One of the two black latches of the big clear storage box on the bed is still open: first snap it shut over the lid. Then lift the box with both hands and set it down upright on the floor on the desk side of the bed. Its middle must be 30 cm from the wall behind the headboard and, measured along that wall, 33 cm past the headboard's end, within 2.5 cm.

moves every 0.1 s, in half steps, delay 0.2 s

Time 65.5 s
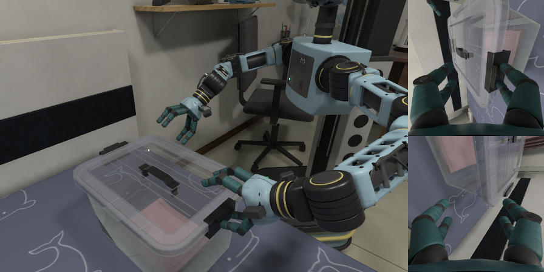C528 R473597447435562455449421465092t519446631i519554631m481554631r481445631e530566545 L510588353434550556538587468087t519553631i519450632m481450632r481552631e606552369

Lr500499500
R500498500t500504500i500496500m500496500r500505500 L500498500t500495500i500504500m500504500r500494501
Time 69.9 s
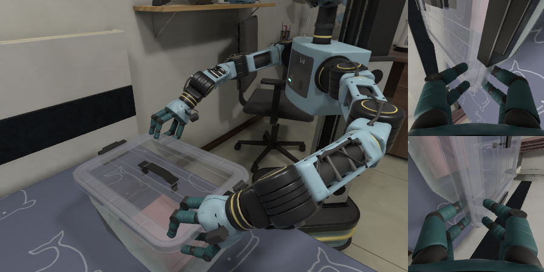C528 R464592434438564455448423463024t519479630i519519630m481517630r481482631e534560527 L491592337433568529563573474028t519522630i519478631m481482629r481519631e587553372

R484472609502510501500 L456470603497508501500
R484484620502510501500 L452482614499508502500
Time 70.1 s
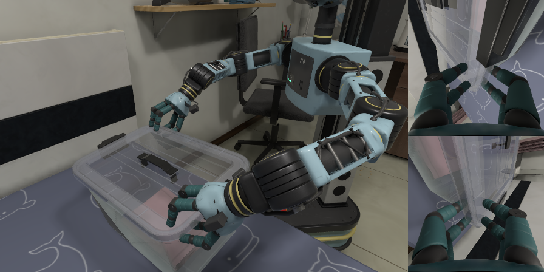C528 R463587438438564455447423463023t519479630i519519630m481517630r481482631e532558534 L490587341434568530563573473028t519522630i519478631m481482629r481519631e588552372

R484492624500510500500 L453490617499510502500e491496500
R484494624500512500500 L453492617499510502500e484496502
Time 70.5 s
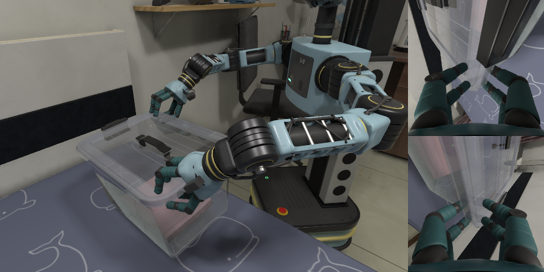C528 R460585458435564458446423466023t518479630i519519630m481517630r481482631e528560553 L481585360435568533561573470028t518522630i519479631m481482629r481519631e587552372

R488496591502508501500 L465494589499506502500e474500508
R491496568502506501500m500472486r500535479 L475494566497504501500e477500507
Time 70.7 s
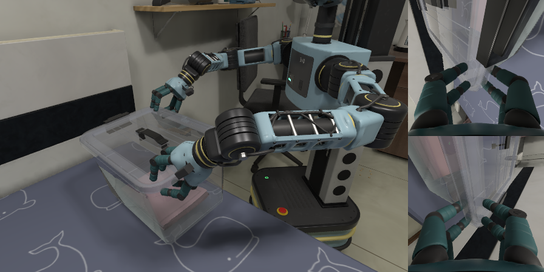C528 R459585468434564460444423468023t518479630i519519630m481517630r481482631e528561560 L477585370436568535561573468028t518522630i519479631m481482629r481519631e585552372

L487494538e485500504
R499496517 Le492500503
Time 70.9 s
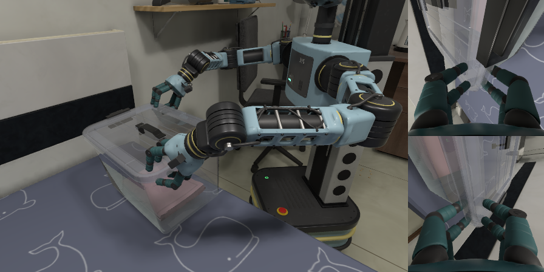C528 R458585476434564462444423469023t518479630i519519630m481517630r481482631e529561566 L474585377437568537560573467028t518522630i519479631m481482629r481519631e584552373

R502494505
L503494503499500502500
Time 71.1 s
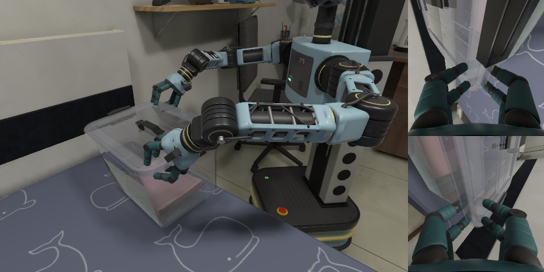C528 R457585479433564462444423469023t518479630i519519630m481517630r481482631e529561567 L472585380437569537560573466028t518522630i519479631m481482629r481519631e583552373

Lt500479492m500525489r500465479
hold
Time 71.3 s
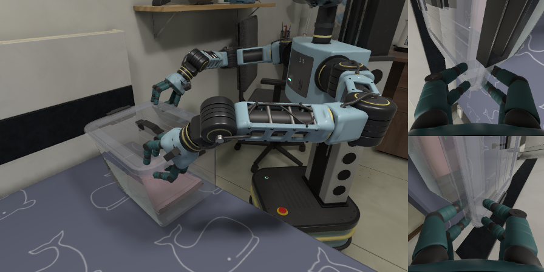C528 R457585479433564462444423469023t518479630i519519630m481517630r481482631e529561567 L472585380437568537560573467028t518522630i519479631m481482629r481519631e583552373

hold
L502496501
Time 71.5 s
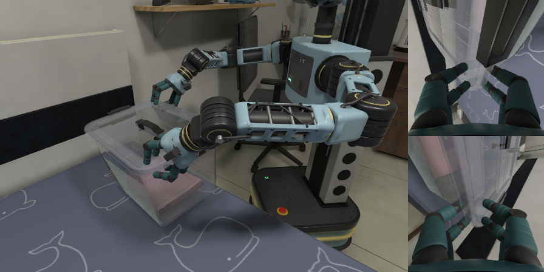C528 R457585479433564462444423469023t518479630i519519630m481517630r481482631e529561567 L472585380437568538560573467027t518522630i519479631m481482629r481519631e583552373

hold
Re502526486
R503496499e509562471
Re518592455
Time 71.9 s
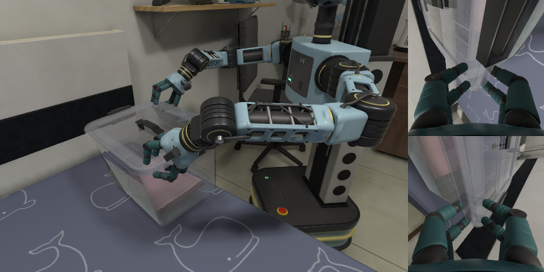C528 R457585479433564462444423469023t518479630i519519630m481517630r481482631e529562567 L472585380437568538559573467027t518522630i519479631m481482629r481519631e583552373

Rr500535478e526602442
Re533600430
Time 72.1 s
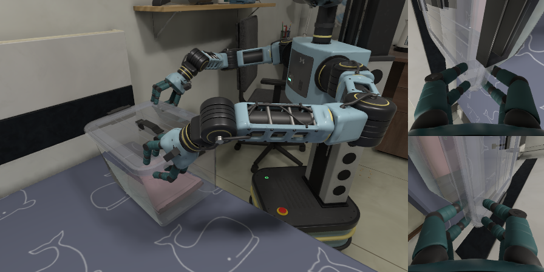C528 R457585479433564462444423469023t518479630i519519630m481517630r481482631e531569564 L472585380437568538560573467027t518522630i519479631m481482629r481519631e583552373

Re540592419
R504498502e548582407
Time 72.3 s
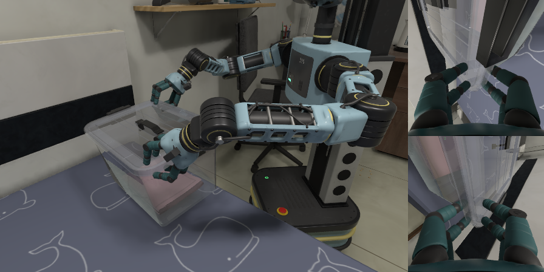C528 R457584479434564462444423469023t518479630i519519630m481517630r481482631e533578559 L472585380437568538560573467027t518522630i519479631m481482629r481519631e583552373

Re554568399
R504498502e557554392
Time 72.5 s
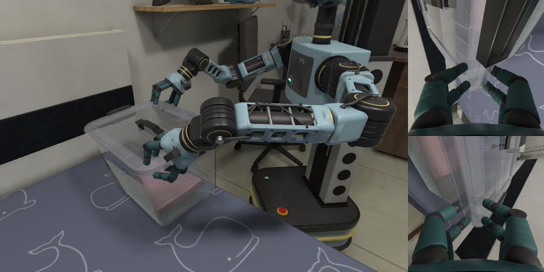C528 R457584479434564462444423469023t518479630i519519630m481517630r481482631e537585552 L472585380437568538560573467027t518522630i519479631m481482629r481519631e583552373

Re561540387
R504500502e555524402
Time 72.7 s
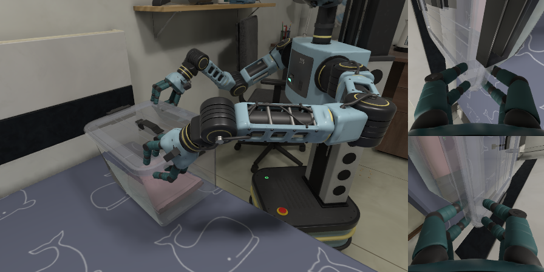C528 R457584479433564462444423469023t518479630i519519630m481517630r481482631e541590544 L472585380437568538560573467027t518522630i519479631m481482629r481519631e583552373

R504502502e536510435 Li500538478m500524490
L503494503
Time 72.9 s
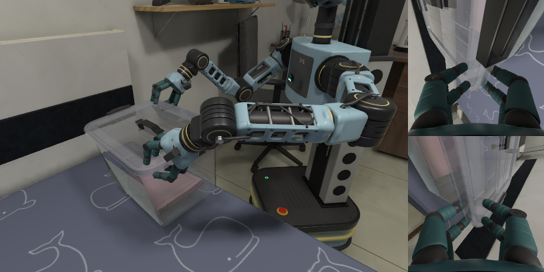C528 R457584479433564462444423469023t518479630i519519630m481517630r481482631e546593535 L472585380437568538560573467027t518522630i519479631m481482629r481519631e583552373

hold
hold
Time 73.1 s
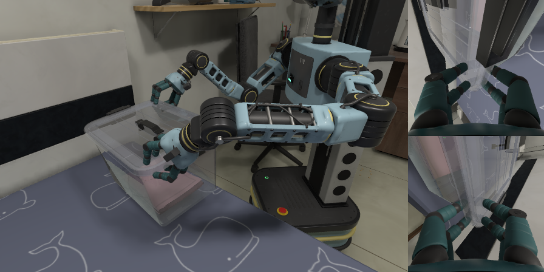C528 R457585479434564462444423469023t518479630i519519630m481517630r481482631e548594531 L472585380437568538560573467027t518522630i519479631m481482629r481519631e583552373

hold
R511494529e494508528 L512494532
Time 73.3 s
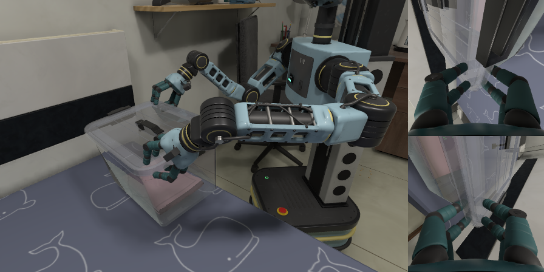C528 R457585479433564462443423469023t518479630i519519630m481517630r481482631e548594531 L472585380437568538560573467027t518522630i519479631m481482630r481519631e583552373

R517494560501500503500e497522551 L523494563497498503500r500464478
R523494596501498503500t500522491i500469485m500473487r500536477 L535494599497496503500
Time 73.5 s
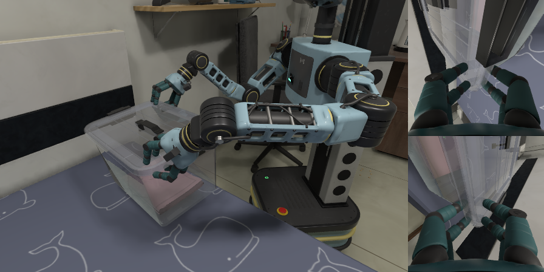C528 R457585479433564462443423469023t518479630i519519630m481517630r481482631e548594532 L472585380437568538559573467027t518522630i519479631m481482630r481519631e583552373

R526494614 L541494619497496503500
R530496625501496503500 L545494630497496503500
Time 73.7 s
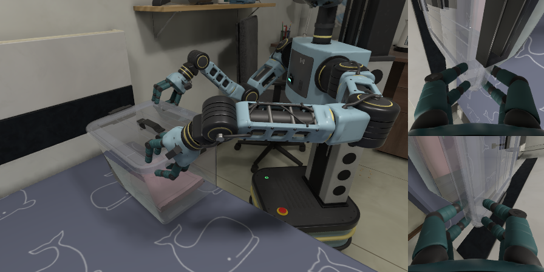C528 R459585487433564462444423469023t518479630i519519630m481517630r481482631e548597538 L475585388436568537559573467027t518522630i519479631m481482630r481519631e587552372

R530496629 L546494634497496503500
R529496631501496503500 L545494636497496503500
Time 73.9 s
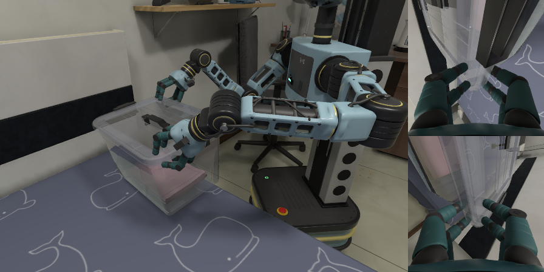C528 R461585495433563461445423469023t518479630i519519630m481517630r481482631e550601543 L478585396436568536559574468027t518522630i519479631m481482630r481519631e591552371

R529496631 L547494637498496504500
R529496631501498503500 L547494637499496502500e488496503
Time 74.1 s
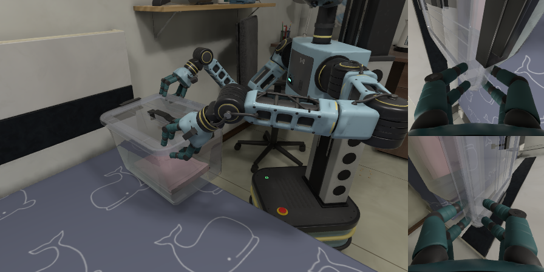C528 R463585506433563460446422468023t518479630i519519630m481517630r481482631e552604549 L481585407435568534560574468027t518522629i519479631m481482630r481519631e592552371

R529496631501498503500 L547494635499496502500e475494507
R530496629501496503500 L545494636497496503500e463494510
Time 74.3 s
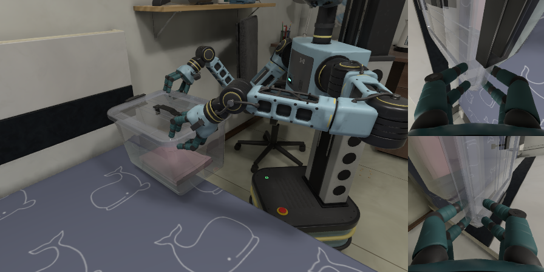C528 R466585520434562459447422468023t518479630i519519630m481517630r481482631e554606555 L486585421434567533559574469027t518522630i519479631m481482630r481519631e592551371

R530496629 L545496636497496503500e445496515
R530496629503496503500 L545496636497496503500e432496520
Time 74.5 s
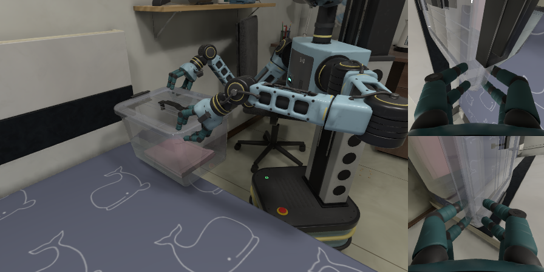C528 R468585528434562458447421467023t518479630i519519630m481517630r481482631e556607560 L489584430433567533559574470027t518522630i519479631m481482630r481519631e590551371

R532496630 L545496636497496501500e417496529
R532494630501498503500 L545496636497496501500e407492537
